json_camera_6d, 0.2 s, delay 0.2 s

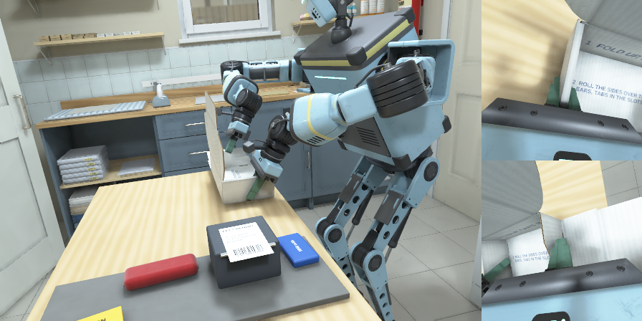R -50 -14 1179, -38 92 -4, -22 -5 97, 0. L 27 96 984, -45 85 28, -24 -41 88, 9. Base. Camera 1220, -9 -95 -31
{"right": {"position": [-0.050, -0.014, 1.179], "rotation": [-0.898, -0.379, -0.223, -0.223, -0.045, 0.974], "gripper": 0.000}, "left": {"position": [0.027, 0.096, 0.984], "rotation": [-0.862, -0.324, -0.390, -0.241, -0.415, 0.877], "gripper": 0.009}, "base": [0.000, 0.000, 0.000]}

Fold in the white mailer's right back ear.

{"right": {"position": [-0.057, 0.005, 1.137], "rotation": [-0.864, -0.407, -0.298, -0.237, -0.195, 0.952], "gripper": 0.000}, "left": {"position": [0.027, 0.095, 0.984], "rotation": [-0.860, -0.322, -0.397, -0.246, -0.420, 0.874], "gripper": 0.000}, "base": [0.000, 0.000, 0.000]}
